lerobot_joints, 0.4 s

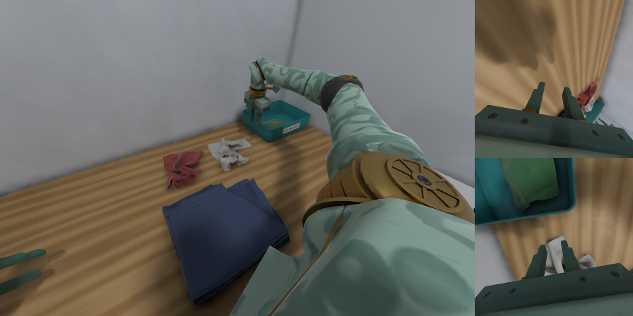R joints 113 75 -100 67 -124 103 65, 507 -626 906, 7 -8 -99, -96 27 -9, 29. L joints 95 48 -95 98 -94 48 59, 588 131 852, 26 -60 -76, 39 -65 65, 35. Torso joints 220. Base. Head -52 42. Camera 171 -66 1260, 46 -59 -67, -79 -61 0
{"right_j1.pos": 113.4, "right_j2.pos": 75.1, "right_j3.pos": -100.4, "right_j4.pos": 66.6, "right_j5.pos": -123.8, "right_j6.pos": 103.2, "right_j7.pos": 64.8, "right_grip.pos": 26, "left_j1.pos": 95.5, "left_j2.pos": 48.4, "left_j3.pos": -94.7, "left_j4.pos": 98.2, "left_j5.pos": -94.3, "left_j6.pos": 48.2, "left_j7.pos": 59.2, "left_grip.pos": 32, "t1.pos": 219.9, "forward.pos": 0.0, "left.pos": 0.0, "turn_left.pos": 0.0, "pan.pos": -52.1, "tilt.pos": 41.9}

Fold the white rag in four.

{"right_j1.pos": 109.1, "right_j2.pos": 73.7, "right_j3.pos": -100.5, "right_j4.pos": 68.0, "right_j5.pos": -118.8, "right_j6.pos": 99.5, "right_j7.pos": 52.4, "right_grip.pos": 26, "left_j1.pos": 95.4, "left_j2.pos": 48.4, "left_j3.pos": -94.7, "left_j4.pos": 98.2, "left_j5.pos": -94.3, "left_j6.pos": 48.1, "left_j7.pos": 59.2, "left_grip.pos": 32, "t1.pos": 219.9, "forward.pos": -0.1, "left.pos": 0.1, "turn_left.pos": 0.0, "pan.pos": -52.0, "tilt.pos": 42.0}
